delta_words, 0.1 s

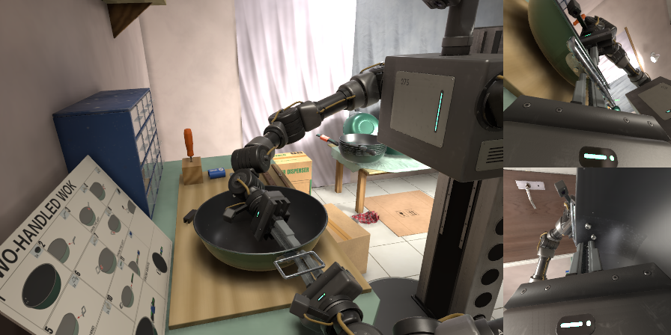R 66 390 535, 45 28 -85, -34 93 13, 7. L 83 402 508, -28 -8 96, 71 -69 15, 7. Base. Camera 475, -2 36 93, 100 5 0

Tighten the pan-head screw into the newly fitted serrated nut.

R left 1 near 1 tipaway 10 cw 7 tipright 19 close 7 L right 0 tipaway 0 close 7
